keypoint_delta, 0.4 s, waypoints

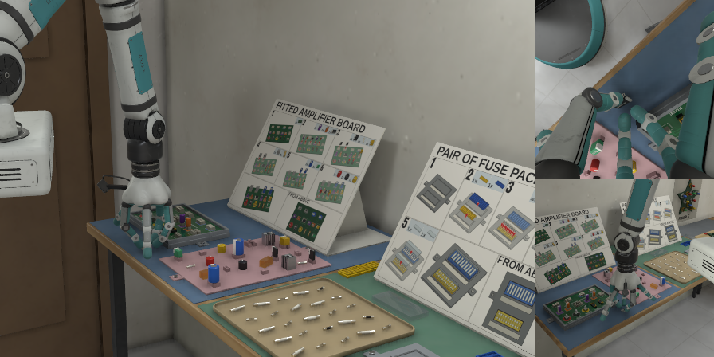R -257 630 1744, 0 100 0, 90 0 43, 19, tips 0 -18 147, 113 -36 129, 10 14 147, -10 14 147, -110 -36 132. Base. Camera 650, 0 27 96, 100 0 0

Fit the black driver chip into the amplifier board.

R495502497501500502493500498t500500500i500500500m501501500r500500500l497499496 B500500500
